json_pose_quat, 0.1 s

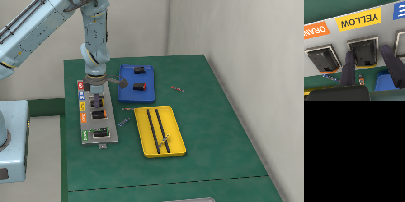R 407 215 29, 0 0 -100, 0 100 0, 41. Camera 320 -1234 960, 16 83 -53, 99 -16 4
{"arm": {"position": [0.407, 0.215, 0.029], "rotation": [0.002, 0.002, 1.000, 0.000], "gripper": 0.041}}

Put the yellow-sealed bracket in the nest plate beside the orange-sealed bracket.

{"arm": {"position": [0.407, 0.215, 0.032], "rotation": [0.002, 0.002, 1.000, -0.001]}}
